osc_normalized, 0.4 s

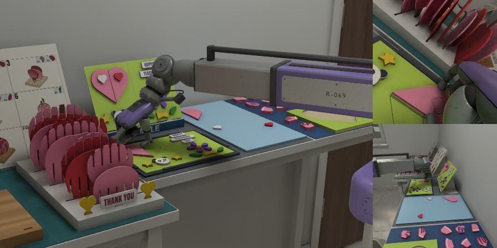R 736 200 2, 0 1 -100, 32 95 1, 22, tips 16 19 106, 16 80 107, 7 32 70, -8 29 64, -17 31 57. Base. Camera -303 1308 601, 58 -75 -33, -78 -62 2

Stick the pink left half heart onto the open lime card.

[0.002, -0.004, 0.091, 0.000, 0.000, 0.000, 0.41, -0.006, -0.035, 0.007, -0.006, 0.023, 0.024, 0.000, 0.000, 0.021, -0.001, -0.001, 0.019, -0.008, -0.002, 0.013, 0.000, 0.000, 0.000]
